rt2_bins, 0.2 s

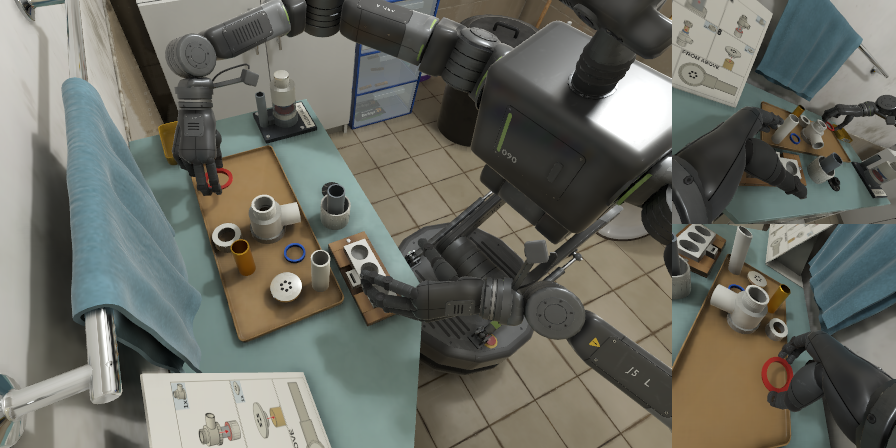R 613 -358 825, 0 0 -100, 54 84 0, 54, tips 15 11 125, 24 80 126, 6 79 125, -10 41 60, -21 40 54. L 455 11 875, -2 -94 -34, -100 2 0, 96, tips 15 12 123, 21 -106 124, 4 -106 125, -13 -107 122, -28 -104 102. Base. Camera 714 182 1392, -35 -45 -82, -82 57 4

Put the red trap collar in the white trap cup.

0 107 151 154 128 128 128 152 128 128 128 128 128 128 128 128 128 128 128 128 128 128 128 128 128 128 128 128 128 0 128 128 128 128 128 128 128 128 128 128 128 128 128 128 128 128 128 128
